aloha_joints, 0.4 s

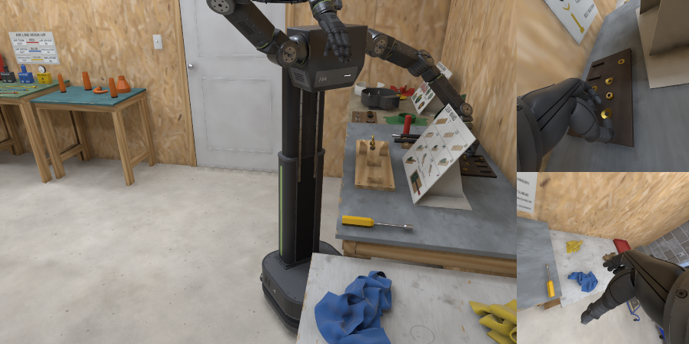R joints -4 128 33 124 -73 63 -126, 423 -231 1418, 0 0 -100, 100 0 0, 81, tips 13 -10 103, 18 89 104, 3 90 105, -11 90 102, -24 88 86. L joints -12 72 -32 58 159 -33 -87, 324 582 897, -1 -14 -99, -99 13 0, 18, tips 14 -18 90, 14 -61 92, 5 -37 62, -8 -34 55, -18 -33 50. Torso joints 927. Base. Camera 1329 -921 1595, -81 39 -43, 44 90 -3
[-0.203, 1.263, -0.555, 1.015, 2.778, -0.573, -1.514, 0.22, 0.014, -0.018, 0.090, 0.014, -0.061, 0.092, 0.005, -0.037, 0.062, -0.008, -0.034, 0.055, -0.018, -0.033, 0.050, -0.072, 2.234, 0.579, 2.173, -1.280, 1.105, -2.198, 1.00, 0.013, -0.010, 0.103, 0.018, 0.089, 0.104, 0.003, 0.090, 0.105, -0.011, 0.090, 0.102, -0.024, 0.088, 0.086, 0.927, 0.000, 0.000, 0.000]

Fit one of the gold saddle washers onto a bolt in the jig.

[-0.191, 1.212, -0.519, 0.972, 2.710, -0.588, -1.498, 0.22, 0.013, -0.018, 0.090, 0.013, -0.061, 0.092, 0.005, -0.037, 0.062, -0.008, -0.034, 0.055, -0.017, -0.033, 0.049, -0.072, 2.235, 0.579, 2.172, -1.280, 1.105, -2.199, 1.00, 0.013, -0.010, 0.103, 0.018, 0.089, 0.104, 0.003, 0.090, 0.105, -0.011, 0.090, 0.102, -0.024, 0.088, 0.086, 0.927, 0.000, 0.000, 0.000]
